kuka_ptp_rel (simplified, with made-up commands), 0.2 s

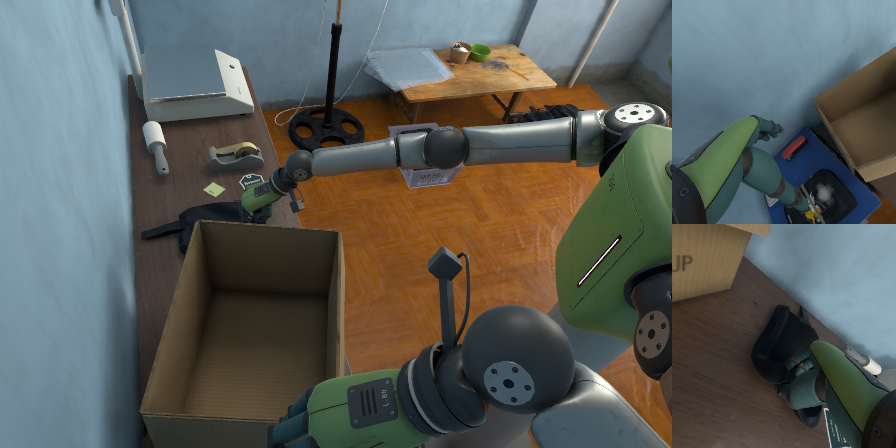R joints 66 6 -67 23 67 -37 -13, 780 -123 19, 5 -3 -100, 91 42 3, 0, tips 15 42 123, 21 58 124, 2 52 127, -12 50 122, -28 52 109. L joints 3 104 22 112 87 -81 46, 453 452 442, 0 0 -100, -94 -34 0, 96, tips 15 12 123, 21 -106 124, 4 -106 125, -13 -107 122, -28 -104 102. Camera 462 607 925, 10 -66 -74, -96 -25 9

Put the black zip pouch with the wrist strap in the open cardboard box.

R: PTP_REL {A1 0.66, A2 2.53, A3 -0.41, A4 5.71, A5 -2.04, A6 -1.66, A7 4.24}
R: SET_ring({ring_x 0.0, ring_y -1.2, ring_z -0.1})
L: PTP_REL {A1 0.05, A2 -0.09, A3 -0.03, A4 -0.03, A5 -0.04, A6 -0.04, A7 -0.08}
